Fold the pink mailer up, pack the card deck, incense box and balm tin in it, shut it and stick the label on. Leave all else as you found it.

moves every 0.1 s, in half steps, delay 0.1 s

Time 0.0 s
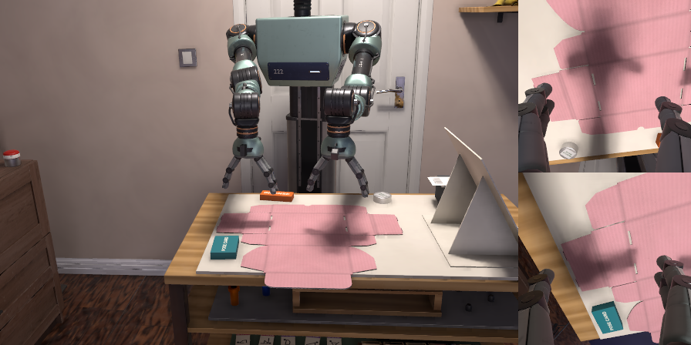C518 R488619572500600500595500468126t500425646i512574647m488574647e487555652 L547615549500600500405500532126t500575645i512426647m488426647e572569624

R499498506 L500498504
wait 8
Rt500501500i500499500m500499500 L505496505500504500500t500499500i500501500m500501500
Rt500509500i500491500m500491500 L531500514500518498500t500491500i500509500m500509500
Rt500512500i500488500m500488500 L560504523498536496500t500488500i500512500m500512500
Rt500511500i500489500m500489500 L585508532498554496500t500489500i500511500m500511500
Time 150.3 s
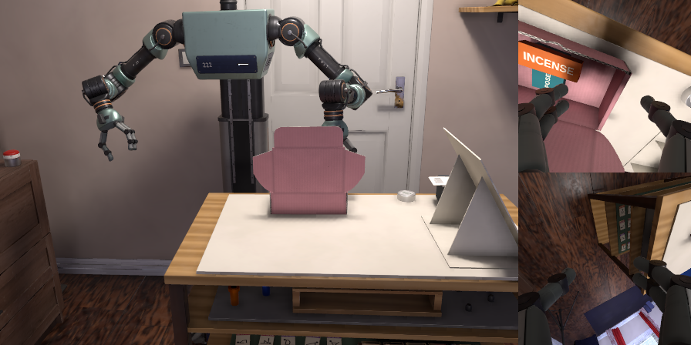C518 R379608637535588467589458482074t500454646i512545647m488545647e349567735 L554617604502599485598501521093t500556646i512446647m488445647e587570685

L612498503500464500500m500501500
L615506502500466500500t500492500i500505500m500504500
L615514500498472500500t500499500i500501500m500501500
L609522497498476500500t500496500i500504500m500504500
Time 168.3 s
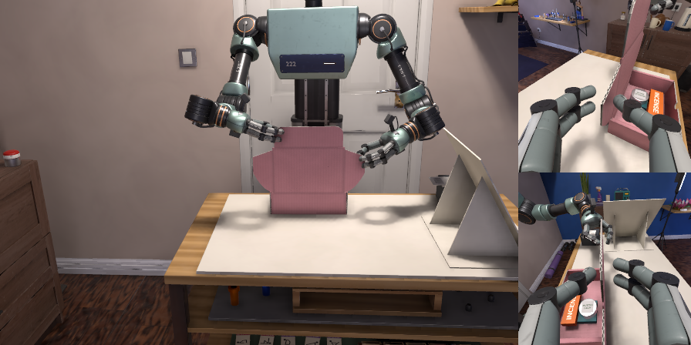C518 R509582579595531490490499400021t500481645i512519646m488519646e472580661 L569602574412538471469500595021t500519645i512481646m488481646e639589668

Rt500499500 Lt500501501i500499501m500500501
hold
Rm500499500 L500498500
R500498504m500499500 L502498500
hold
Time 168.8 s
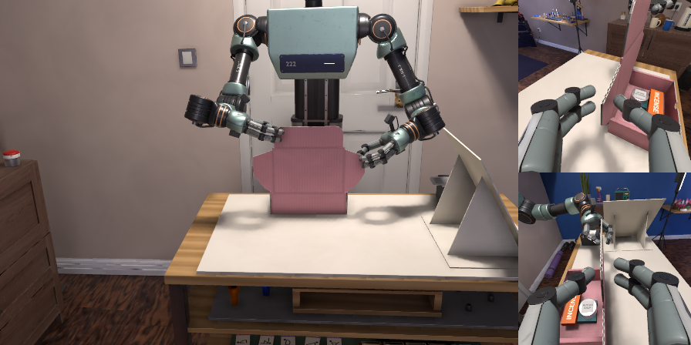C518 R509582579595531490490499400023t500480645i512520647m488519647e472580661 L569602574412538471469500595022t500520646i512481647m488481647e640589668

hold
R500498502t500500501
hold
Rt500504501i500494500m500495500 Lt500495500i500506500m500505500
Rt500505500
Rt500506500m500495500 Lt500495500i500506500m500506500
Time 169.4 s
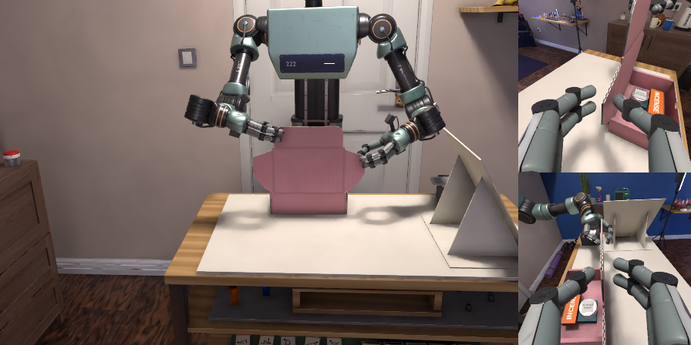C518 R509582579595531490490499400019t500481646i512518647m488517647e472580661 L569602574412538471469500595018t500518646i512483647m488483647e640588668

Rt500506500i500494500m500494500 Lt500495500i500506500m500506500
Rt500506500i500494500m500495500 Lt500495500i500506500m500506500
Rt500506500i500494500m500494500 Lt500495500i500506500m500506500
Rt500506500i500494500m500494500 Lt500494500i500506500m500506500
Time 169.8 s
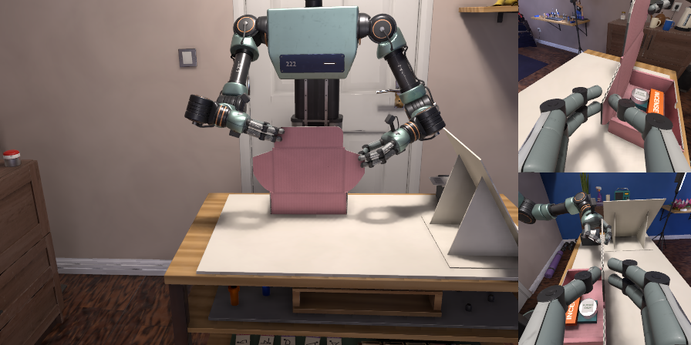C518 R509582579595531490490499400007t500487646i512512647m488512647e472580661 L569602574412538471469500595007t500513646i512489647m488489647e640588668

Rt500506500i500494500m500494500 Lt500499499i500503499m500503499
Rt500505498i500496498m500497498 Lt500491495i500507496m500508496
Rt500513493i500489494m500490495 Lt500482490i500513493m500515492
Rt500522486i500482490m500484491 Lt500475486i500517491m500519490
